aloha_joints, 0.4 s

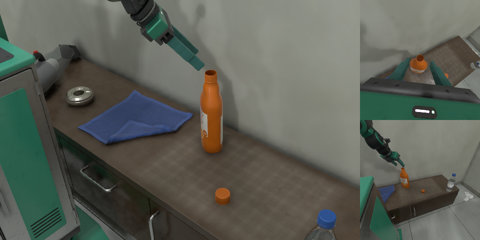R joints -74 50 12 117 29 -22 -151, 457 577 299, 39 51 -76, 79 -61 0, 70. Camera 1115 -143 797, -58 57 -58, 73 68 -6
[-1.299, 0.867, 0.208, 2.044, 0.502, -0.387, -2.636, 0.54]

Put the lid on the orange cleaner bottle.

[-1.183, 0.805, 0.204, 2.111, 0.376, -0.430, -2.652, 0.54]
